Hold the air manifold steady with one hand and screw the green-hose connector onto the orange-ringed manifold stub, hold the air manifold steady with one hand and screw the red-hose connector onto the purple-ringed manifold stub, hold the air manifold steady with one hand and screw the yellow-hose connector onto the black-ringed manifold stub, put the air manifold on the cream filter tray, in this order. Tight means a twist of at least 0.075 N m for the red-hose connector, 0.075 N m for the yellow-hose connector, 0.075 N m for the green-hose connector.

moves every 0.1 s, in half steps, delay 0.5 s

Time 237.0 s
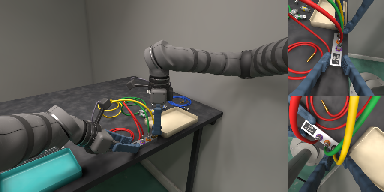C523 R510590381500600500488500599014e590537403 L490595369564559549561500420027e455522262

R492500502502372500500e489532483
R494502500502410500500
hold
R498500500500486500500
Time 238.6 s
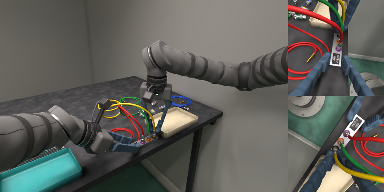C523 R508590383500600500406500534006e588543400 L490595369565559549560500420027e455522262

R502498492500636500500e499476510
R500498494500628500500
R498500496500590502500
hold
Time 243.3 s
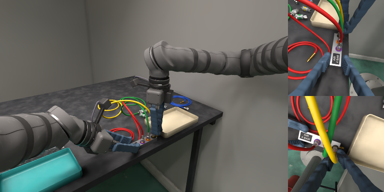C523 R510590380500600500540500592006e589533404 L490595370564558550561500421027e455522262

hold
R500500500
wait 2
R500500500500480500500
R500500504500444500500
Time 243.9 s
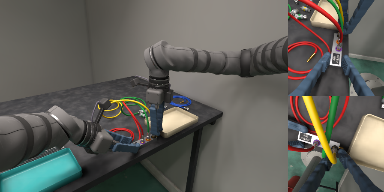C523 R510590380500600500540500592019e589533404 L490595369564559549561500421027e455522262

R500500506500412500500
R500500508500396498500e500520492
R500500508500392498500e501522490
R498502506500390498500e499524490
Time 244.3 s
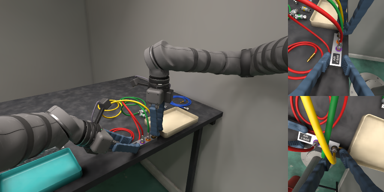C523 R510590380500600500538500593019e589533404 L490595369564559549561500421027e455522262

R496504504500402500500e497522490
R492506500500426500500
R490510495500446500500
R492512494502458500500
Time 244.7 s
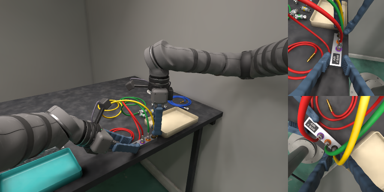C523 R510590381500600500482500598019e589536403 L490595369564559549561500421027e455522262

R494514496502460500500
R496514498500462500500
R498514498500468500500
hold
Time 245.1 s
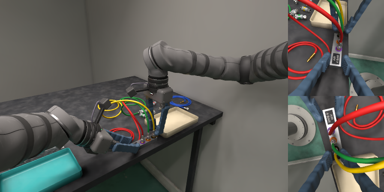C523 R509591381500600500437500578019e588540402 L490595369564559549561500420027e455522262

hold
hold
R500500500500500500500
hold
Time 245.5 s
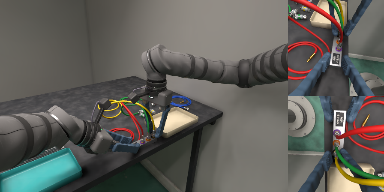C523 R508593381500600500421500561019e588542400 L490595369564559549561500420027e455522262

R500500500500500500481
hold
hold
hold
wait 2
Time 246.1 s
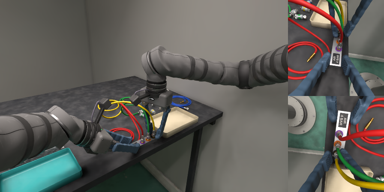C523 R508594381500600500419500558019e588543400 L490595369564559549561500420027e455522262

R500500500500516500500
R500500500500546500500e500496502
R500500502500556500500
R500500502500542500500
hold
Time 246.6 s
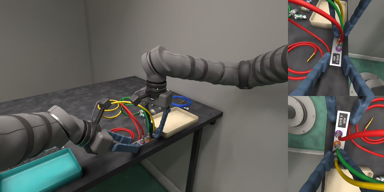C523 R508594381500600500419500558010e588543400 L490595369564559549560500420027e455522262

hold
hold
R500500500500500500527
hold
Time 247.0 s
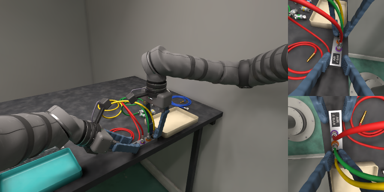C523 R508594381500600500436500577011e588542401 L490595369564559549560500420027e455522262

hold
hold
hold
hold
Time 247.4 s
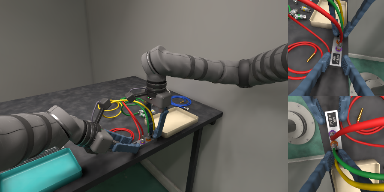C523 R508594381500600500438500578011e588542401 L490595369564559549561500420027e455522262

R502498502500502500500
R512488509500510500500
R521476517500518500500
R525458521500520500500
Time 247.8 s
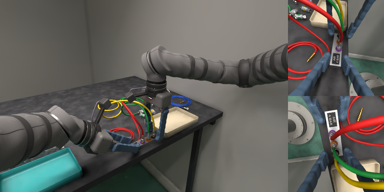C523 R508594381500600500438500578038e588542401 L490595369564559549561500420027e455522262

R521442521500516500500
R509422517500510500500
R501408512498506500500
R495396512
R493398510e481442517
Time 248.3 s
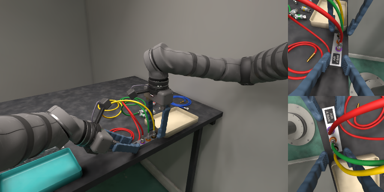C523 R511590383500600500444500583038e591538402 L490595369564559549561500420027e455522262

R496428506
hold
hold
R500500500
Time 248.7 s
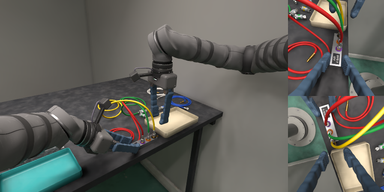C523 R512575386500600500448500586038e591528406 L490595369564559549561500420027e455522262

hold
R498494504502500500500
R491462514508500504500
R481428527513500511500 L500500500
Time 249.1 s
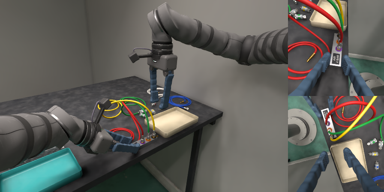C523 R511566386500600500448500586038e589523408 L490595369564559549561500420027e455522262

R470406544517500515500
R461408558521500517500
R452420572525500517500e478482501
R446430581529500520500
R441438589529500522500 L500496502
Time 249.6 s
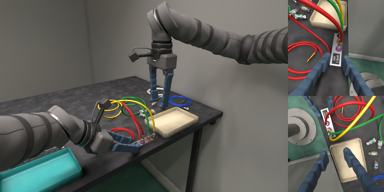C523 R510563388499600502448498586038e588520408 L490595369564559549561500420027e455522262

R441440591531500524500 L502490502
R439442593531500524500 L504474506
R439442593533500524500e463532488 L509458511
R439442593531500524500e457540486 L515446517500498500500
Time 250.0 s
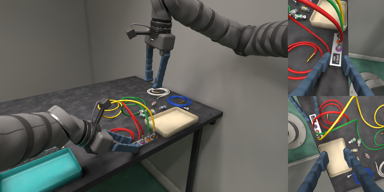C523 R503547398489598515449481584038e585515409 L490595369564559549561500420027e455521262

R439440593533500524500 L523440525502494500500
R439440593533502524500 L534446538502488498500
R439440593533502524500 L545458552502480498500
R439442593533500524500 L559472565500474498500
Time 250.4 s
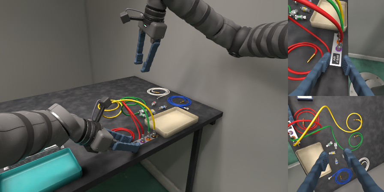C523 R493537414476592531453461579038e580518408 L490593370564559549561500420027e455519262

R443444589531500522500 L566480574500470500500
R461460562523500515500 L568488578502470500500
R478478533 L568496578502472500500
R493492510508500504500 L566504578502476498500
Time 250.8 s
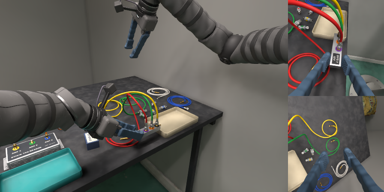C523 R482526430464581547460441570038e571524405 L495583375562559552564501423027e455513264

L562512573502478500500
R500500500502500502500 L555522563502482500500
L543532550502486500500
L530546534500492500500
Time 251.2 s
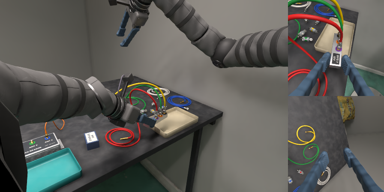C523 R473518444457569558467428561038e567525403 L506580388552559562577500436027e461508273

L519552523
L509540511
hold
hold
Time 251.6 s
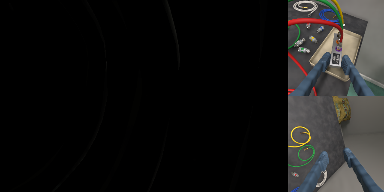C523 R473517444456567560468426559038e568525404 L517583400544559568584500446027e471508284

hold
L502500500
hold
hold
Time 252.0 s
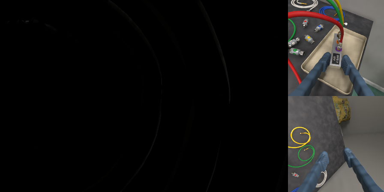C523 R473517444455567560468426559038e568525404 L520591404542559569585500448027e476514286

hold
hold
L500504500502500500500
L500508498
L500512498504500498500
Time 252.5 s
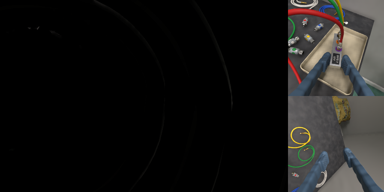C523 R473517444455567560468426559038e568525404 L520591404542559569585500448027e476514286

L500512498
L500514500
L498512500
L500514500
L500510500
L500500500
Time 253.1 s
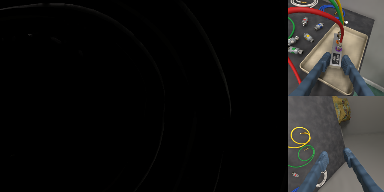C523 R473517444455567560468426559038e568525404 L520592403542558570585501448027e475517286

hold
hold
hold
hold
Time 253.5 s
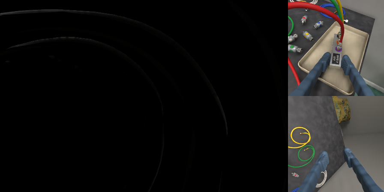C523 R473517444455567560468426559038e568525404 L520594403543557570585501448027e476519285

hold
L500500500500500500515
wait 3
L498496498
L491480481
L482462463
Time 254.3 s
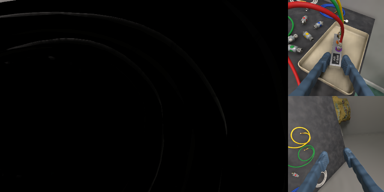C523 R473517444455567560468426559038e568525404 L520594403543557570585501448027e476519285

L477448441
L480442427
L483436413
L485432403
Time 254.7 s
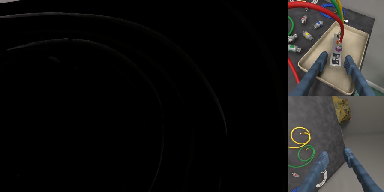C523 R473517444455567560468426559038e568525404 L520594403543557570585501448042e475518285

L485428399
L487426401
L489422403
L489420405
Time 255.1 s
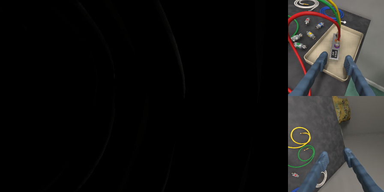C523 R473517444455567560468426559038e568525404 L517585393542557570586501448042e464504277

L489418405
L489422411
L493446438
L498474468
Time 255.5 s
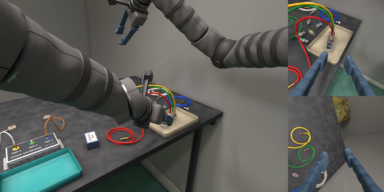C523 R473517444455567559468426559038e568525404 L514572376542557571586501448042e456486266

hold
hold
L500500500
hold
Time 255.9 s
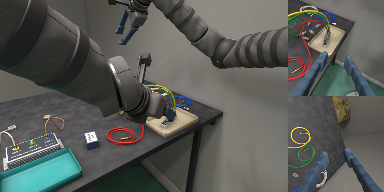C523 R473517444455567560468426559038e568525404 L511558360542557571586501448042e453471252

hold
hold
hold
hold
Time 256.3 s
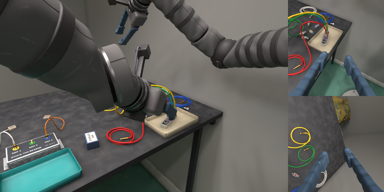C523 R473517444455567560468426559038e568525404 L511557357543557570585501448042e452471251

hold
hold
hold
hold
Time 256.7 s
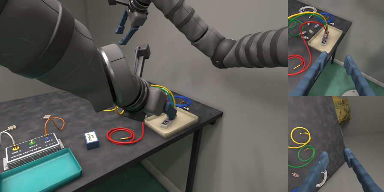C523 R473517444455567560468426559038e568525404 L511557357543557570585501448042e452471251

hold
hold
hold
hold
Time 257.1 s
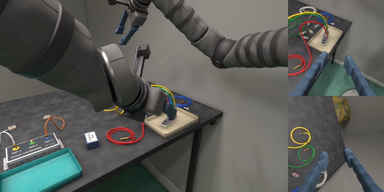C523 R473517444455567560468426559038e568525404 L511557357543557570585501448042e452471251

done
